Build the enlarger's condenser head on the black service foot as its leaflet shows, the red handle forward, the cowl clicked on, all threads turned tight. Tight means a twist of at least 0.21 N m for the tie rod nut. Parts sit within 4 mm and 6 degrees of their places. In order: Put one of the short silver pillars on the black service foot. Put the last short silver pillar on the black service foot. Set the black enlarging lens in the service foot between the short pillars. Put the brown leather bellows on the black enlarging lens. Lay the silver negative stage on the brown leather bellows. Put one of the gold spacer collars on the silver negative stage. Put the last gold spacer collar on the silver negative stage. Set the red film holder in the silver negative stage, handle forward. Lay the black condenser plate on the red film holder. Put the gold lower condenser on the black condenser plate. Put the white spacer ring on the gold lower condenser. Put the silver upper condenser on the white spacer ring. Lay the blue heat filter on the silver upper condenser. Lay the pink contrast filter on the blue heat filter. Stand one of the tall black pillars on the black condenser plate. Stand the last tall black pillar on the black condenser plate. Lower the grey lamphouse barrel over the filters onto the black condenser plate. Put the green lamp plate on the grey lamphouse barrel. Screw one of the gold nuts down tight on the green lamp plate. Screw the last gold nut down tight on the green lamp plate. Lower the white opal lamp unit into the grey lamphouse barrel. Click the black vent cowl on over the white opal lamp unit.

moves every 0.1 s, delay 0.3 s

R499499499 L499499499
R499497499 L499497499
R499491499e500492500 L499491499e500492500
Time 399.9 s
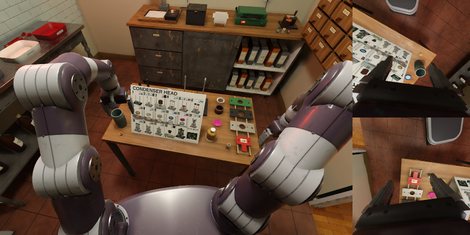C551 R602647334500600500401500487094e569540297 L435636366500600500401500486094e442545306 E493552

R500483499e501484501 L500484499e500484501
R500477499e500479500 L500478499e500479500
R499473498e498477498 L499473498e500478499
R499474499e498477498 L499474498e500478499
R499478499e500480501 L499478499e500480501
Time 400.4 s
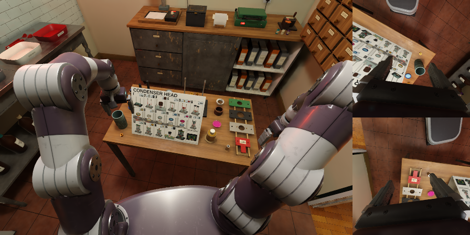C551 R602646334500600500401500487094e569541297 L435636366500600500401500486094e442546305 E493552

R499479499e501480501 L499480499e500480501
R500479499e501479501 L500479499e500480501
R500479499e501480501 L500479499e500480500
R499479499e500480500 L499479499e500480500
R499481498e501481501 L499482499e500481501
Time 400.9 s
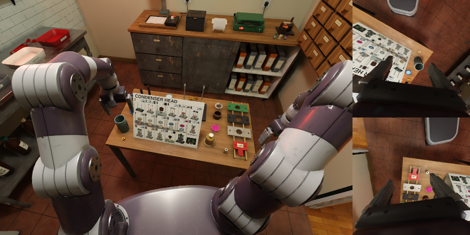C551 R602645334500600500401500486094e568540297 L435635366500600500401500486094e442545305 E493552

R499487498e503484503 L499488498e500484503
hold
L499498499
hold
hold
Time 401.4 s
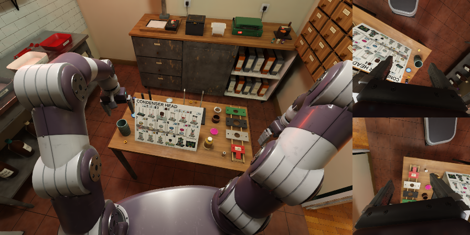C551 R602647334500600500401500487094e569541297 L435637366500600500401500486094e442546306 E493552

hold
R488500493 L496502486500494500500
R476502487 L492506472500486500500
R466504481 L489508461500479500500
R459506477 L487509454500475500500
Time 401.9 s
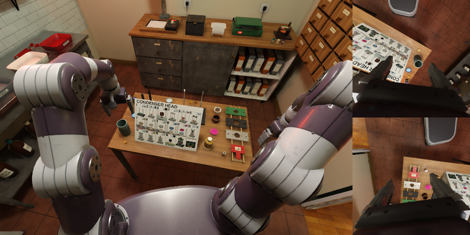C552 R599647333500600500401500486094e567540296 L434637364500600499402500483094e442544304 E493552

R459510477 L486509453500473499500
R463514479 L487509455500472499500
R473517485 L488510457499471500500
R484517491 L488510457499471501500
R493510496 L489511457499471500500
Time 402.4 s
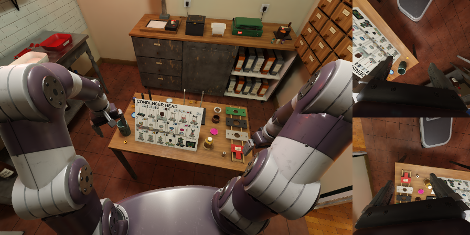C551 R582651324501600500401501487094e560536292 L429642343501600501417501444094e440538294 E493552

R498503498 L489513456500472500500
L488516456500473500500
L488519459499474500500
L491520470499480501500
R500499500 L495519482499486501500
